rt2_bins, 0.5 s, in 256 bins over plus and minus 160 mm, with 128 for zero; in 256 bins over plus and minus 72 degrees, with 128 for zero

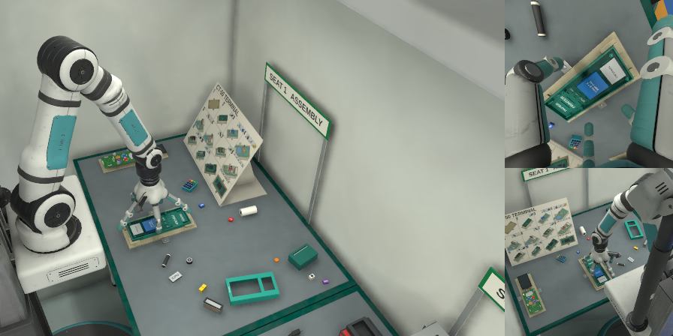R 361 129 77, 0 0 -100, 7 100 0, 123, tips 0 -71 146, 113 -37 129, 40 56 147, -40 55 146, -112 -36 129. Base. Camera 85 -924 1182, 40 66 -64, 88 -47 7

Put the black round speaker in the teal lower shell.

0 133 114 125 128 127 118 116 128 138 128 128 128 128 120 117 128 137 117 128 128 128 128 128 128 128
